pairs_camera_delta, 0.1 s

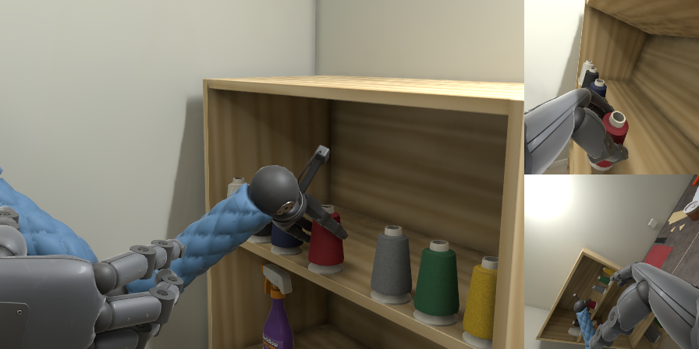R -124 49 437, 2 -19 98, 96 29 4, 96, tips 17 -13 122, 29 106 124, 6 107 125, -18 107 121. L 110 91 1089, 70 52 49, 48 17 -86, 50, tips 18 -7 124, 26 -71 125, 6 -76 125, -15 -76 121. Camera 371, 0 -98 -19

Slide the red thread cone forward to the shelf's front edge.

R: position x=+0 y=+0 z=+0 rotation rx=+0.0 ry=+0.0 rz=-0.1 | L: position x=-2 y=-1 z=-1 grip=+28 thumb thumb_x=+0 thumb_y=+12 thumb_z=+0 index index_x=+2 index_y=-22 index_z=+0 middle middle_x=+0 middle_y=-17 middle_z=+0 ring ring_x=-1 ring_y=-17 ring_z=+0
